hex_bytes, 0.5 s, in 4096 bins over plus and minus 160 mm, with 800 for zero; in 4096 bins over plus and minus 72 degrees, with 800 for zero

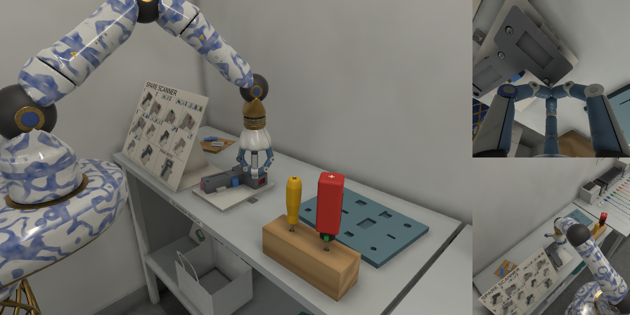R 34 442 840, -1 100 1, 82 1 -58, 2, tips 0 -9 132, 8 4 132, -8 5 132. Base. Camera 1303, -2 42 91, 100 5 0

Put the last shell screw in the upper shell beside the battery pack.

7F58058817FB7FE80AFFF800800800800800800800800800800800800
